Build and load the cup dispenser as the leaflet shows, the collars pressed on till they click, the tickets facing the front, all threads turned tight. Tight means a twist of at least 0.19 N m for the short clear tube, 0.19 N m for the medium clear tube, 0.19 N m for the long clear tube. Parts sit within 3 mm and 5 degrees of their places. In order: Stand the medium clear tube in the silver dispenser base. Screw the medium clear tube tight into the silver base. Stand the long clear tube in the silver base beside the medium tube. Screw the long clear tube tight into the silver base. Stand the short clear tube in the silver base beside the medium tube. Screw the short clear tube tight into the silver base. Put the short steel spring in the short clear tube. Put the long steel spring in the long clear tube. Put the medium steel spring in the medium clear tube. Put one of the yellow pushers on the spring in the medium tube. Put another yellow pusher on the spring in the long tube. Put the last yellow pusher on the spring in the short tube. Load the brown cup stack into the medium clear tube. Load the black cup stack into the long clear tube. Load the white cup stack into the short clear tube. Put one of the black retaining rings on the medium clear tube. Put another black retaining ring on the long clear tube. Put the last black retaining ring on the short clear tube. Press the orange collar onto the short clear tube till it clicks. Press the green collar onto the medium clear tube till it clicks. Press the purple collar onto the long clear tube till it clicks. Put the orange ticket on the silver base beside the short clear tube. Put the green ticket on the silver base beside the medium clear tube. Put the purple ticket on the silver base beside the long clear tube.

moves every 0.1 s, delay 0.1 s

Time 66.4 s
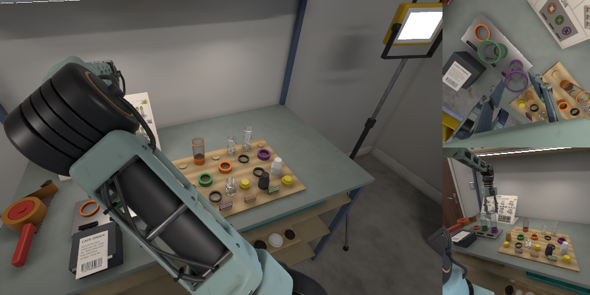C541 R421621374499600500495500600066e459531297

R500500500500446500500
R500500500500445500500
R500500500500445501500
R500500500500446501500e509495505
R501500500500446500500
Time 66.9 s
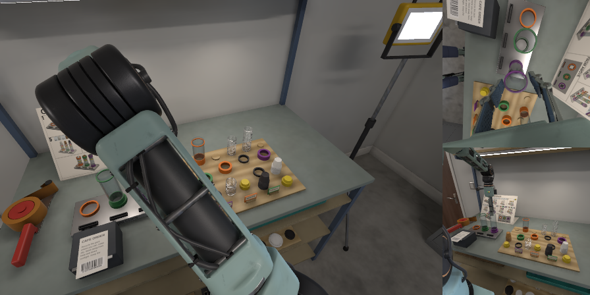C541 R421621374499600500412499547066e465528301

R500500500501446500500
R500500500500446500500
R500500499500446500500
R500500500500447500500
R500500500500446500500
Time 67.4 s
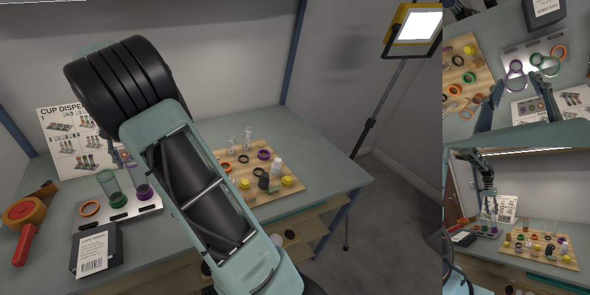C541 R422621374499600500414499450066e470526305

R500500500500445500500
R500500500500445500500
R500500500500447500500e507499505
R500500500500447501500
R499500500500446501500
